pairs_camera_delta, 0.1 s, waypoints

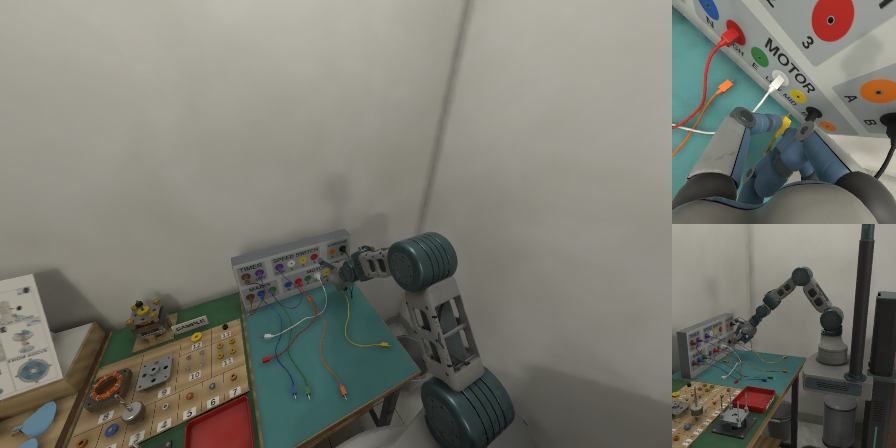R -9 225 923, -28 34 90, 90 -22 37, 7, tips 0 -16 156, -23 0 94, 0 10 157, 17 0 122. Base. Camera 762, 0 -86 -51

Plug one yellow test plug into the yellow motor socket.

position x=-12 y=-2 z=+28 rotation rx=+0.3 ry=+0.0 rz=+0.0 grip=-7 thumb thumb_x=+0 thumb_y=+9 thumb_z=-4 index index_x=-1 index_y=+0 index_z=+6 middle middle_x=+0 middle_y=-13 middle_z=-8 ring ring_x=+8 ring_y=+0 ring_z=-13 | base forward=+0 left=+0 turn_left=+0.1
